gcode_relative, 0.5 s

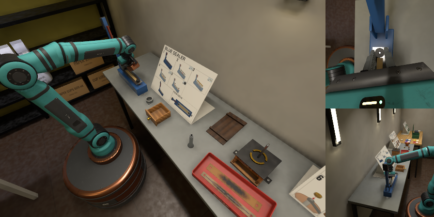R 506 70 100, 4 49 -87, 100 -8 1, 25. Base. Camera -87 -796 710, 50 46 -74, 60 -80 -9

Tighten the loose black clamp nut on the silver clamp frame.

G91 G1 X-2.4 Y2.2 Z-0.3 A0.0 B-0.1 C-42.8 S0.0
